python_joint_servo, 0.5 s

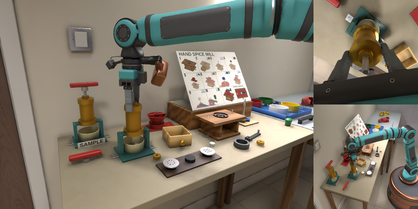R joints -60 15 79 0 85 168, 440 654 175, 0 0 -100, 95 -31 0, 59. Camera -158 638 344, 96 -10 -27, -10 -99 1
arm.servo_j([-1.045, 0.269, 1.382, 0.004, 1.486, 2.927])
arm.gripper.move(0.059)

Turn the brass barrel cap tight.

arm.servo_j([-1.044, 0.268, 1.382, 0.003, 1.483, 2.726])
arm.gripper.move(0.069)
